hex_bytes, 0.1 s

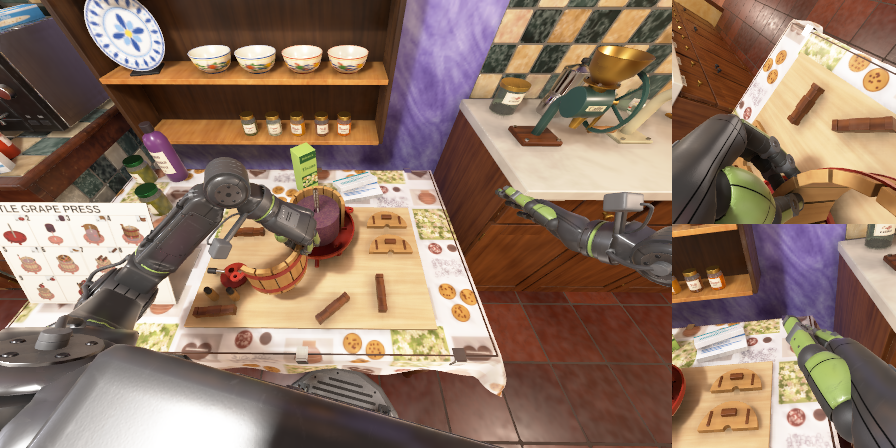R 331 390 299, -63 74 22, 32 -1 95, 28, tips 55 104 74, 26 141 100, 5 154 102, -18 145 97, -40 123 85. L -85 456 299, -6 97 23, -98 -10 18, 6, tips 16 -35 125, 24 -57 126, 5 -56 124, -10 -42 56, -22 -42 51. Base. Camera 675, 0 78 63, 100 0 0

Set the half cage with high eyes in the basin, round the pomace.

7FD8007FD800800800B428008008008008008008008008008008008008008008007F07947D68417DE931FFF8008008007F980F7F5800800800800800800800800800800800800
